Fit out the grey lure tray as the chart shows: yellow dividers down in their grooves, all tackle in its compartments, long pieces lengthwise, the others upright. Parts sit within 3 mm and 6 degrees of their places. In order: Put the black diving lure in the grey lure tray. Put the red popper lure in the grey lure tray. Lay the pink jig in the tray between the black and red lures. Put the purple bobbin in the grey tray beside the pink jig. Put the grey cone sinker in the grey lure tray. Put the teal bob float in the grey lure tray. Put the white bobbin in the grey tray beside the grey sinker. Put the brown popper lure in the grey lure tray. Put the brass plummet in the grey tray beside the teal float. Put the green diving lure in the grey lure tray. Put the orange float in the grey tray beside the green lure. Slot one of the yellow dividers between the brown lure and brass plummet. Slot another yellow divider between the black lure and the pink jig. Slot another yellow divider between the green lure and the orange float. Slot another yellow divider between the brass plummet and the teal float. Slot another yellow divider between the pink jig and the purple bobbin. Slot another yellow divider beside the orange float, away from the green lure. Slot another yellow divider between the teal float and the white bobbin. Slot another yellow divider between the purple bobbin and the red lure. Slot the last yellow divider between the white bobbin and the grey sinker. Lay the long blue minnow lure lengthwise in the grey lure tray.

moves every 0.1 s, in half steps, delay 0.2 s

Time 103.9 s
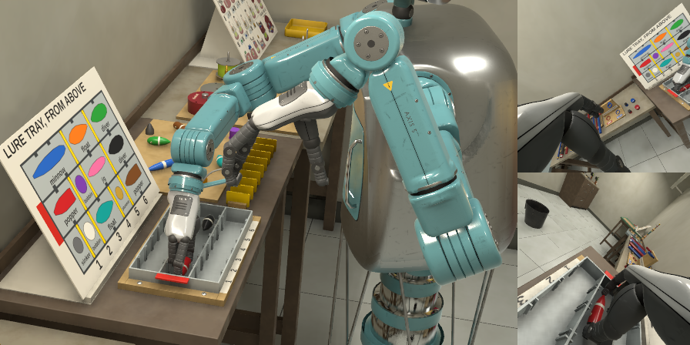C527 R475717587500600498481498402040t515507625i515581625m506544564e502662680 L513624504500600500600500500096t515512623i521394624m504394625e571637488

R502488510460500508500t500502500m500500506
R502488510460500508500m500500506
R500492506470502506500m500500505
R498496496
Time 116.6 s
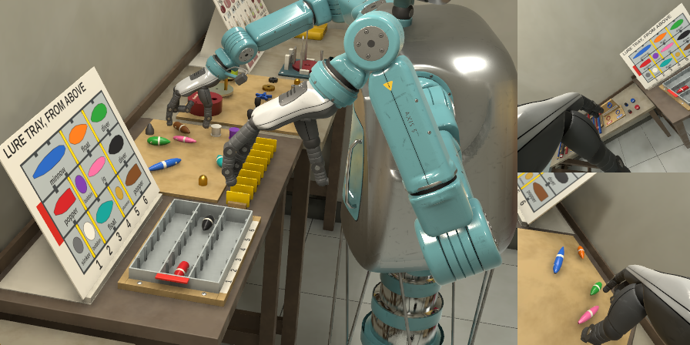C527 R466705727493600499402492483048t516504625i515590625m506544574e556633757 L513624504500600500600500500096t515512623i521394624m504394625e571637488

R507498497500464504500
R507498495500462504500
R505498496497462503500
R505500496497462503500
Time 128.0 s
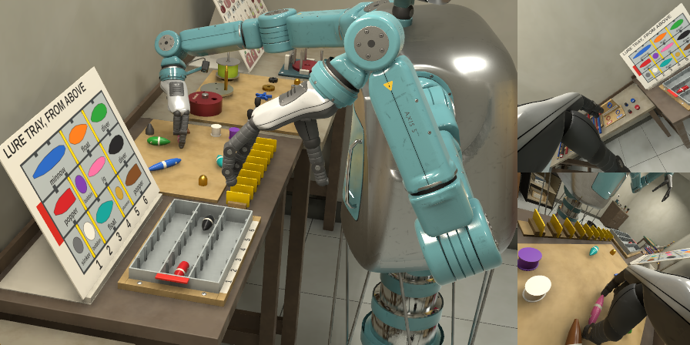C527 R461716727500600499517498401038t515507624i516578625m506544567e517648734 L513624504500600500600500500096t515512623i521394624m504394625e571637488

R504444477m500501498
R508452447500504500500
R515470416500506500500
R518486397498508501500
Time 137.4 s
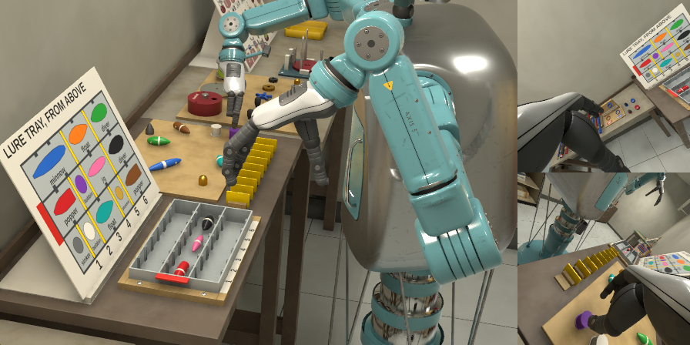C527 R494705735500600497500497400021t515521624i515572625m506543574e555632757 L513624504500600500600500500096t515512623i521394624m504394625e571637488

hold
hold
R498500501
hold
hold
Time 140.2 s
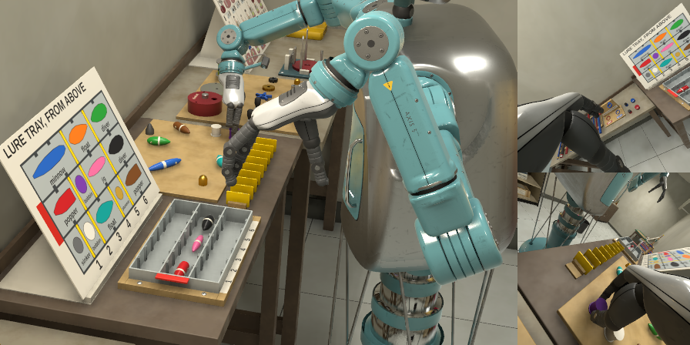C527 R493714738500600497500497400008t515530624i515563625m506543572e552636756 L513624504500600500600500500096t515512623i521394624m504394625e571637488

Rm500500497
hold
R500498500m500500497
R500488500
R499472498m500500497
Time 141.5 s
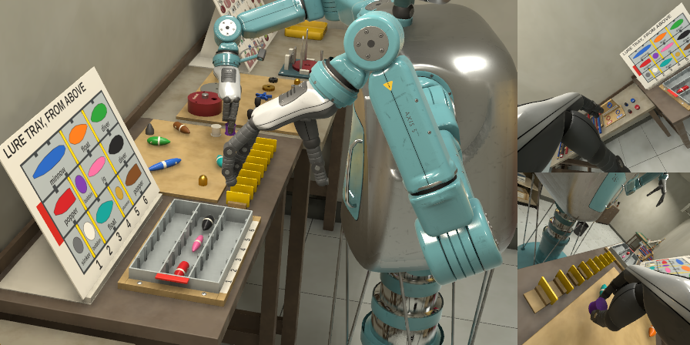C527 R491703717500600498503498400008t515531624i516563625m507545563e552633757 L513624504500600500600500500096t515512623i521394624m504394625e571637488

R488500391500494500500
R488500391498494501500
R488500391498494501500
R488500391498492501500e434510465
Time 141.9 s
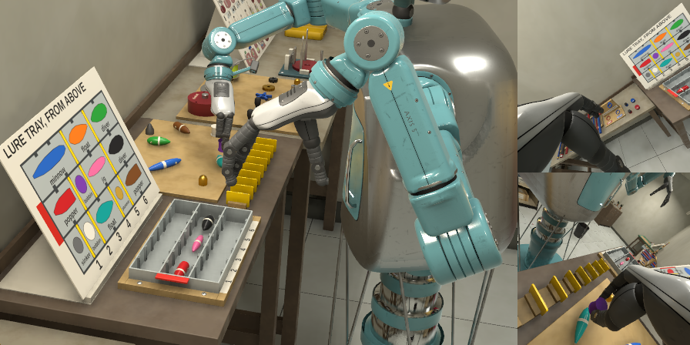C527 R488703693500600498508498400008t515531624i516563625m507545562e543635753 L513624504500600500600500500096t515512623i521394624m504394625e571637488

R488498391498492501500e429508458
R488498391498494501500t502511497e428510450
R490500392500494500500e430512445
R488500392500494500500e431510437
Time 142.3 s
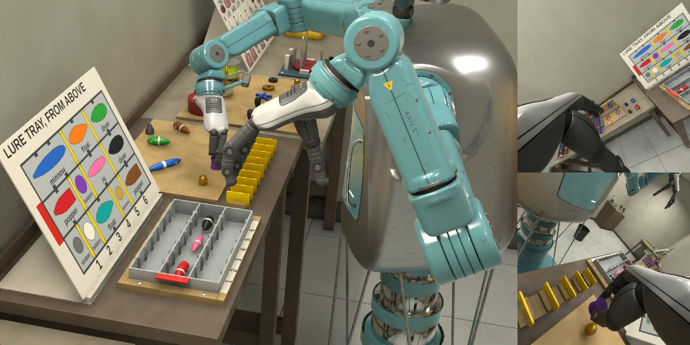C527 R486703670501600497513497401008t515531624i516563625m507545562e528638746 L513624504500600500600500500096t515512623i521394624m504394625e571637488

R488500391498494501500e433510430
R488498391498494501500e437508424
R489498390498494501500e442508418
R489500390498494501500e446508412
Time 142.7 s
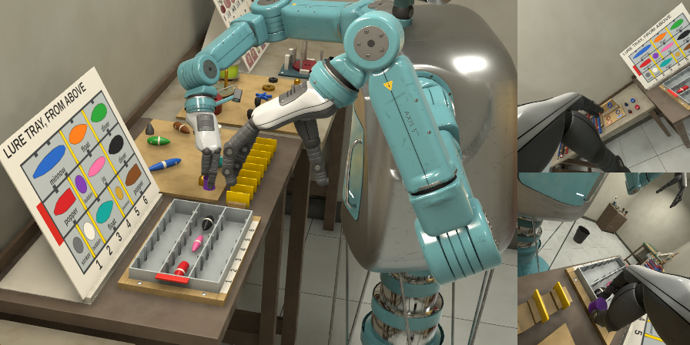C527 R483703647501600497518497402008t515531624i516563625m507545562e513640732 L513624504500600500600500500096t515512623i521394624m504394625e571637488

R488500391500494500500
R488500392501494502500
R488500392499494503500
R489502394498494501500e476508400
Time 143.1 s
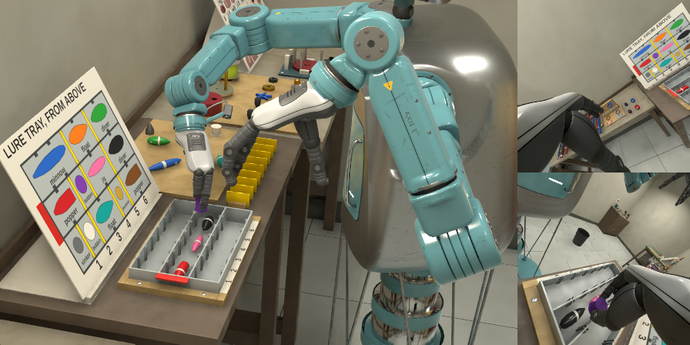C527 R480703623502600498522498403008t515531624i516563625m507545562e501642714 L513624504500600500600500500096t515512623i521394624m504394625e571637488

R491506409e483504412
R493508429
R494512455
R496512476
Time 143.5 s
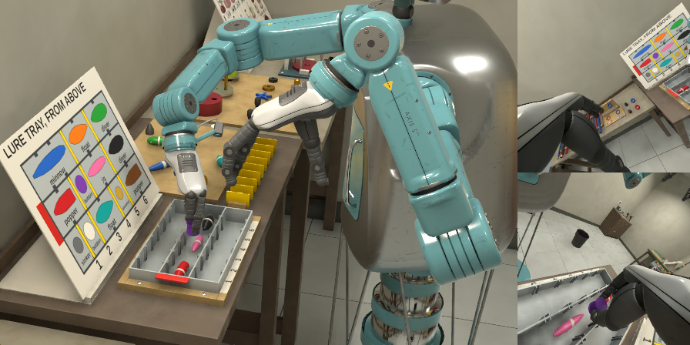C527 R478704602502600498526497403008t516531624i516563625m507545562e496643693 L513625503500600500600500500096t515512623i521394624m504394625e571637488

hold
R499504498
hold
hold
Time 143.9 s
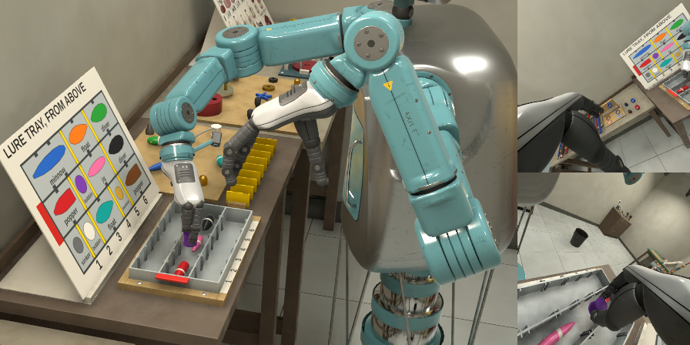C527 R478705598501600497525497403008t516531624i516563625m507545562e495645686 L513624504500600500600500500096t515512623i521394624m504394625e571637488

hold
R498512501
R498526501500498500500
R498536501
R498540501
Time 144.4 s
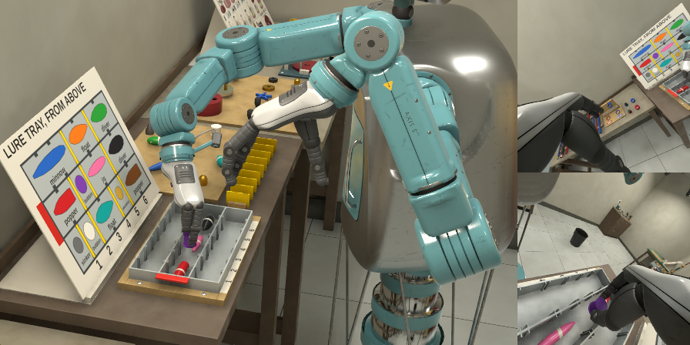C527 R477706598501600497525497403008t516531624i516563625m507545562e496646686 L513624504500600500600500500096t515512623i521394624m504394625e571637488

R500534500
R502524499501500502500
hold
hold
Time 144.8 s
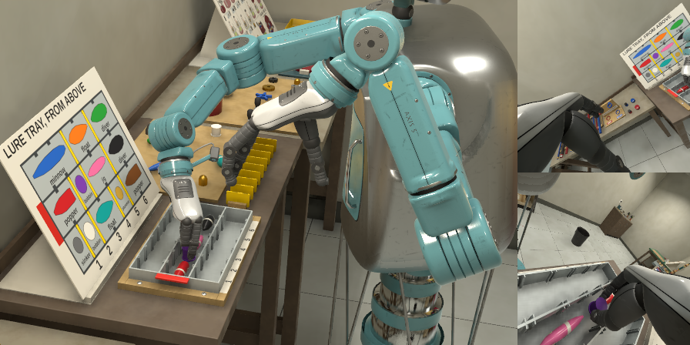C527 R477714598501600497526497404008t516531624i516563625m507545562e497651684 L513624504500600500600500500096t515512623i521394624m504394625e571637488

R498502501
hold
hold
Rt502508498i501493498
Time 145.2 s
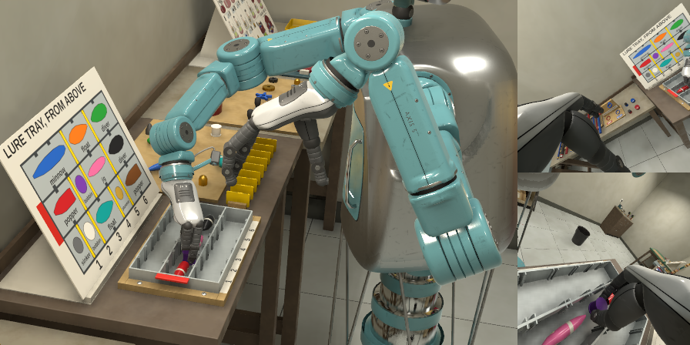C527 R477715598500600498526498404008t516531624i516563625m507545562e497651684 L513624504500600500600500500096t515512623i521394624m504394625e571637488

Rt500503499i500497499
Rt500499500i500501500
Rt500499500i500501500
Rt500498500i500502500
R500500500t500498500i500502500
Rt500497500i500503500
Ri500502500m500499503
Rt500498500m500499507
Rm500499507
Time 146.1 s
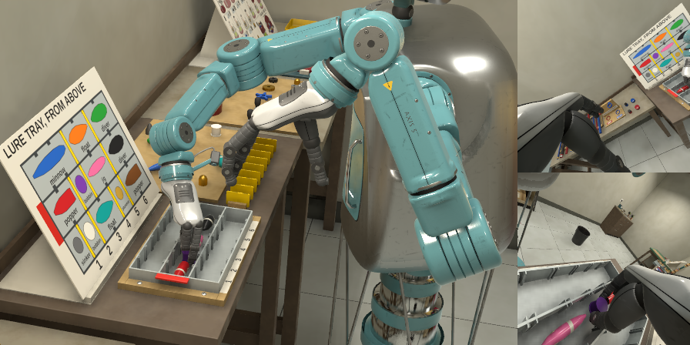C527 R477716598500600498526498404014t515527624i516567625m507545563e497651684 L513624504500600500600500500096t515512623i521394624m504394625e571637488

Rm500500506
Rm500500502
Rm500500502
R500498500m500500502
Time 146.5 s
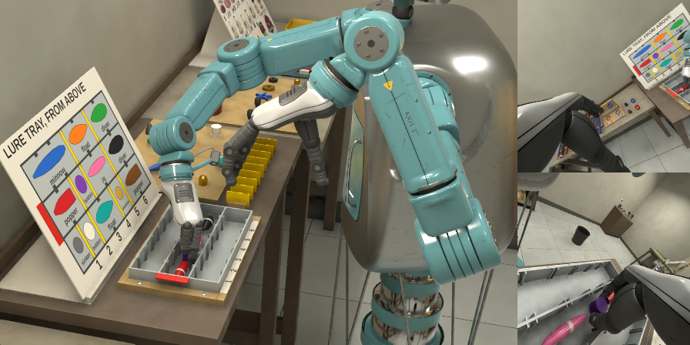C527 R477716598500600498526498404015t515526624i516568625m507543571e497651684 L513624504500600500600500500096t515512623i521394624m504394625e571637488

R500486500
R499470503t500497500i500503500m500500502
R498454520e492468529
R495450545500504500500i499502500e493462552
R491464577499512498500e503470581
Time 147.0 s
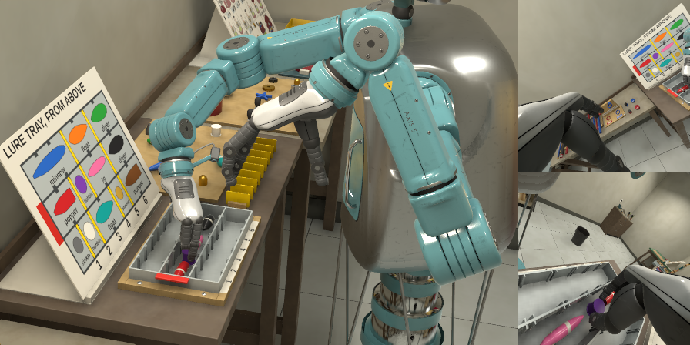C527 R477713598500600498526498403016t515525624i516569625m507543573e497650685 L513624504500600500600500500096t515512623i521394624m504394625e571637488

R489484600499518498500
R489496610499524498500
R487500611500530500500
R487500611502532499500e538484599
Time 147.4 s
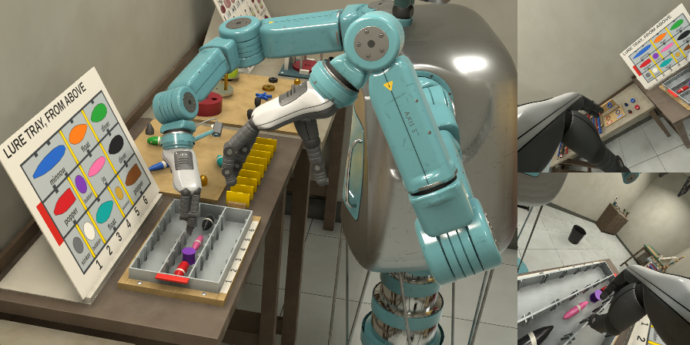C527 R475705613500600497519497402019t515523624i515571625m507543574e497643701 L513624504500600500600500500096t515512623i521394624m504394625e571637488

R487500611501530497500e544482592
R485500612499530498500e550484585
R483502611500530500500
R480502610502530499500
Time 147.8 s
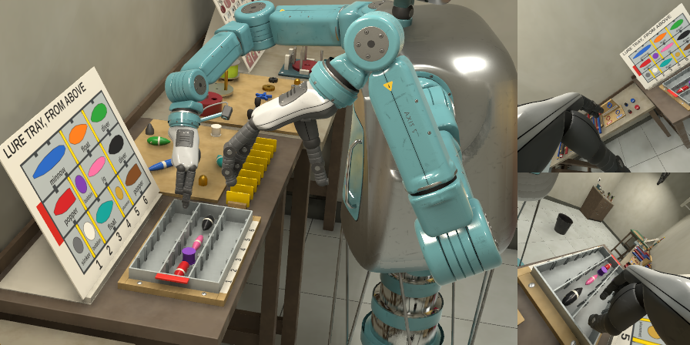C527 R473705637500600497496497400019t515523624i515571625m507543574e506641722 L513624504500600500600500500096t515512623i521394624m504394625e571637488

R478502609502530499500
R476502609500530500500
R473502608500530500500e554488547
R471502609500532500500e548486539
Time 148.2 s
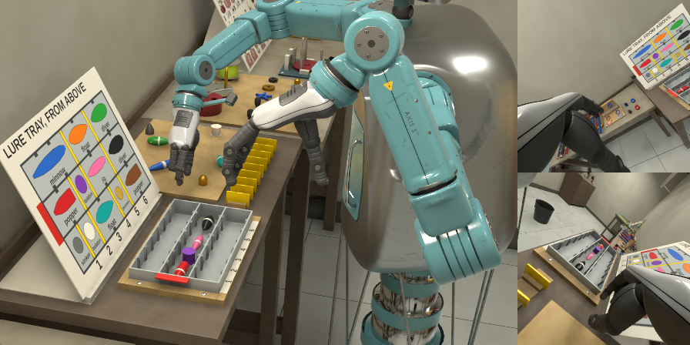C527 R469705657499600497477497403019t515523624i515571625m507543574e518639737 L513624504500600500600500500096t515512623i521394624m504394625e571637488

R469502608500532500500
R466504607502530499500
R463502606502530499500
R463502606500530500500
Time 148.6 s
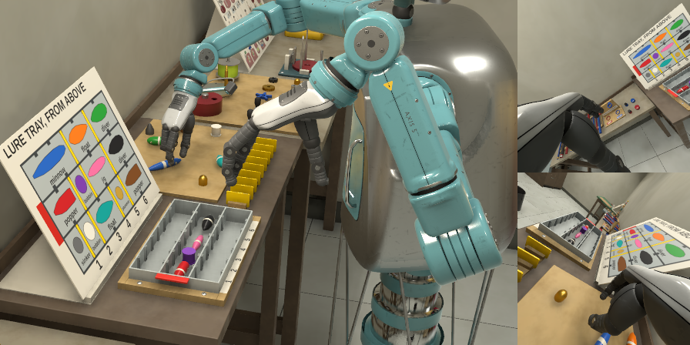C527 R463705683499600497452497412019t515523624i515571625m507543574e528637746 L513624504500600500600500500096t515512623i521394624m504394625e571637488

R461502605500530500500
R461504605500532500500e506496504
R457504602500532500500
R456502603503530501500
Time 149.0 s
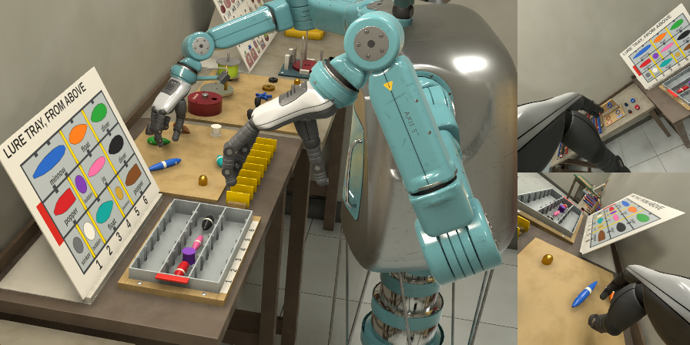C527 R456706703499600497436497423019t515523624i515571625m507543574e534637749 L513624504500600500600500500096t515512623i521394624m504394625e571637488

R459504599502528499500
R464504586502520499500
R470504569501512502500
R478502546
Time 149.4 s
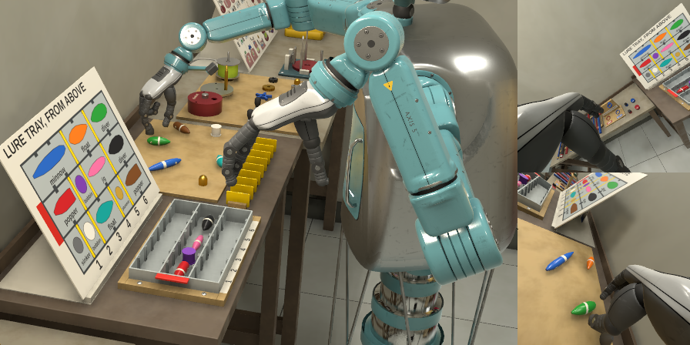C527 R446707728498600498419497441019t515523624i515571625m507543574e532638748 L513624504500600500600500500096t515512623i521394624m504394625e571637488

R488500529
R495500513
hold
hold
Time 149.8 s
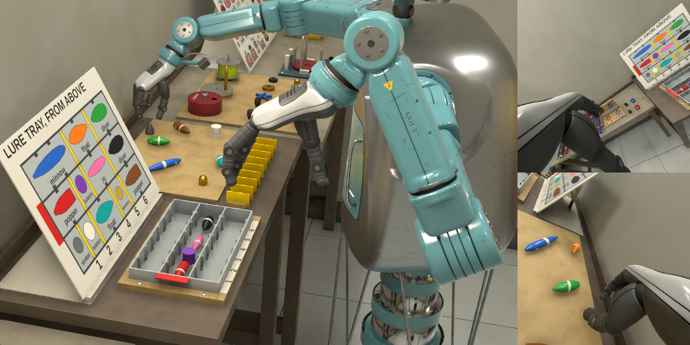C527 R441707739498600498416497445019t515523624i515571625m507543574e529640746 L513624504500600500600500500096t515512623i521394624m504394625e571637488

hold
hold
R502518499
R501536497502502499500
R501542497t500505499i500495499
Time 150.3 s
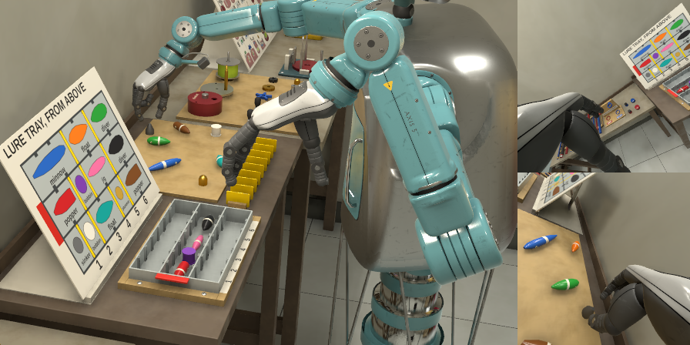C527 R441707739497600498416497445019t515523624i515571625m507543574e528640745 L513624504500600500600500500096t515512623i521394624m504394625e571637488

R500536500t500502500i500498500
R502522499t500503500i501497500
Rt500499501i500501501
R500500500
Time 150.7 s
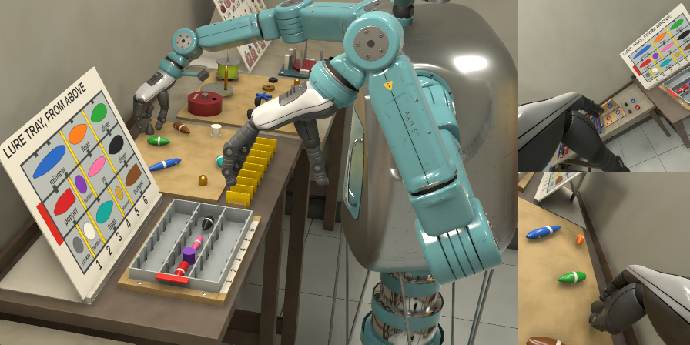C527 R441715739498600499416498446015t515525624i515568625m507543574e527644744 L513624504500600500600500500096t515512623i521394624m504394625e571637488

Rt500501500i500498500
Rt500505500i500493500
hold
Rt500505500i500494500
Rt500505500i501495500
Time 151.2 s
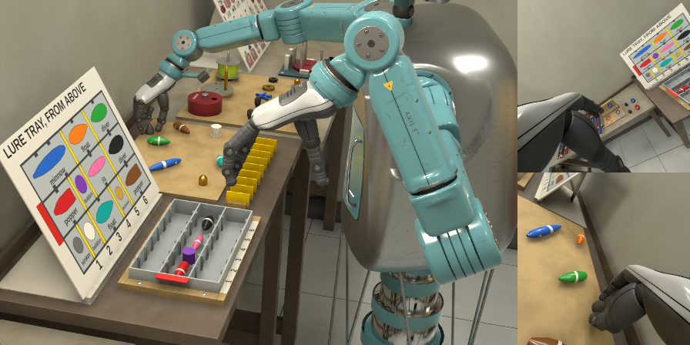C527 R441716739498600499416498446013t515527624i515566626m507543574e527644743 L513624504500600500600500500096t515512623i521394624m504394625e571637488

Rt500503499i501494498
Rt500507498i501491497m500500498
Rt500509497i501490496m500500497
Rt501506498i501495498m500500497
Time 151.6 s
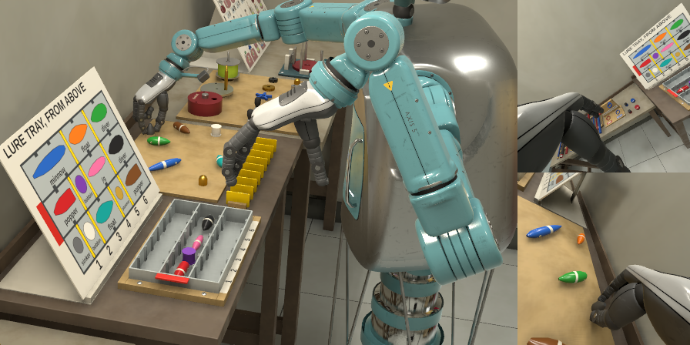C527 R441715739498600499416498446008t515529625i516562626m507543574e527644744 L513624504500600500600500500096t515512623i521394624m504394625e571637488

Rt500505499m500500497
Ri500496499m500500497
Rm500500497
hold
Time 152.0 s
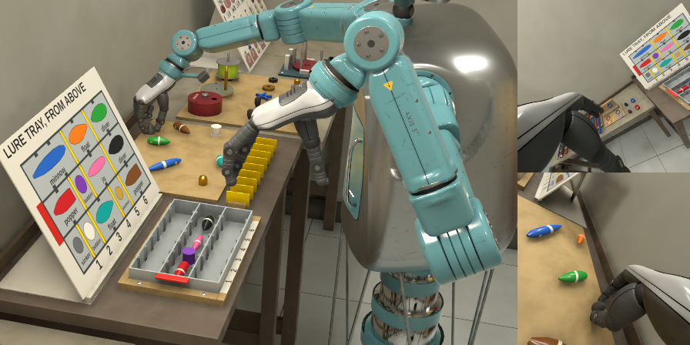C527 R441716739498600499416498446008t515529624i516562625m507543570e527644744 L513624504500600500600500500096t515512623i521394624m504394625e571637488

hold
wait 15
R500488500
R501474497e504480509
R505456487e514468518
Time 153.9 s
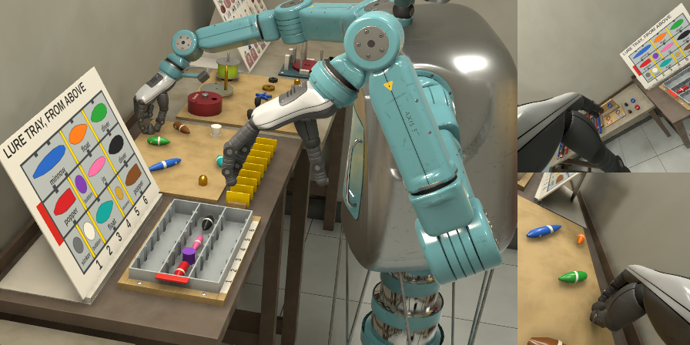C527 R441716739498600499416498446008t515529624i515562625m507543567e527644744 L513624504500600500600500500096t515512623i521394624m504394625e571637488

R512446471498498501500e522464523
R526458442500494500500t501506498i501494498m500501499
R539476415500492500500t501507498i501493498m500501498
R546490401499488498500t501508498i501492498m500501498
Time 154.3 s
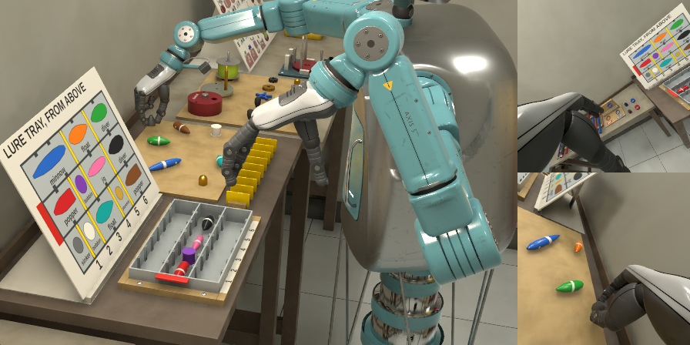C527 R443708736498600499416497446008t515529624i515562625m507543567e530639747 L513624504500600500600500500096t515512623i521394624m504394625e571637488

R545496399497484499500t501509498i501492498m500500497
R545498399498482501500t501510497i501491497
R545500399500484500500i502490497m500500498
R545500399499484498500t501510497
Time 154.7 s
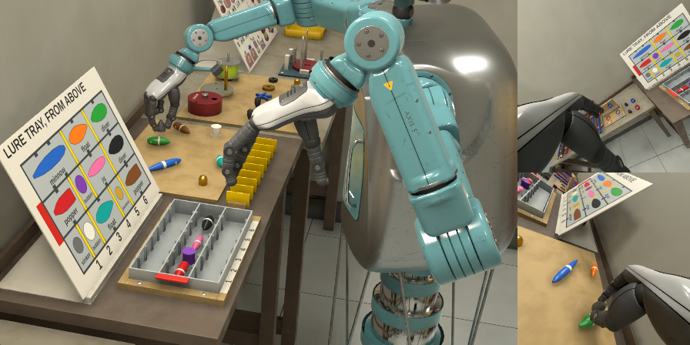C527 R451704716498600499421498439008t515530624i515562625m507545565e536635750 L513624504500600500600500500096t515512623i521394624m504394625e571637488

R543498398497482499500e487492495
R543498398498482501500
R540498397500484500500
R539502395499484498500
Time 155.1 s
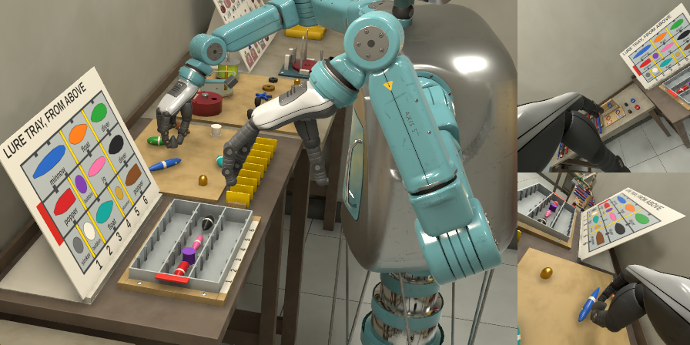C527 R461704695498600498429498429008t515530624i516561625m507545563e535634750 L513624504500600500600500500096t515512623i521394624m504394625e571637488

R535500395499482498500
R533500396498482501500
R532500394498484501500
R530498393500484500500e443510452
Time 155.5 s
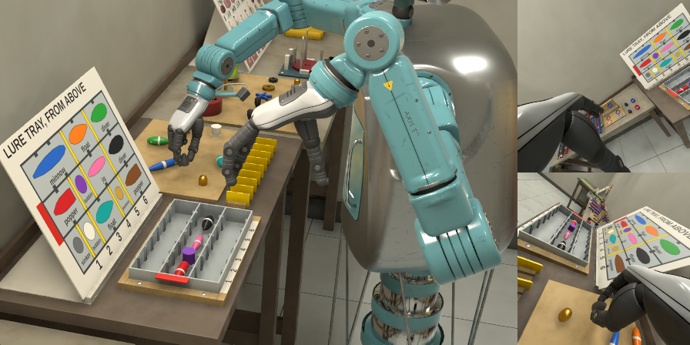C527 R469704673499600498438498421008t515530624i516561625m507545563e528636746 L513624504500600500600500500096t515512623i521394624m504394625e571637488

R528498394500482500500e440508444
R526500394500482500500e442512437
R525500392499484498500e444518432
R522498391498484501500e447516424
